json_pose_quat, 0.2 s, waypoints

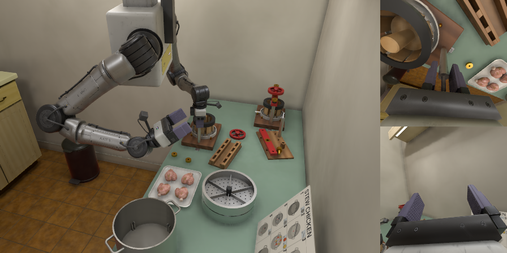R 199 -324 1257, 82 28 49, 28 -96 9, 94. L 221 123 967, 0 0 -100, 17 -99 0, 27. Base. Camera 308 -1129 1757, -9 84 -54, 99 11 0
{"right": {"position": [0.199, -0.324, 1.257], "rotation": [0.099, -0.492, -0.107, -0.858], "gripper": 0.094}, "left": {"position": [0.221, 0.123, 0.967], "rotation": [0.001, -0.996, -0.085, 0.001], "gripper": 0.027}, "base": [0.000, 0.000, 0.000]}

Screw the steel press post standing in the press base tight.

{"right": {"position": [0.199, -0.324, 1.256]}, "left": {"position": [0.222, 0.123, 0.966], "rotation": [0.001, -0.989, -0.145, 0.001], "gripper": 0.000}}
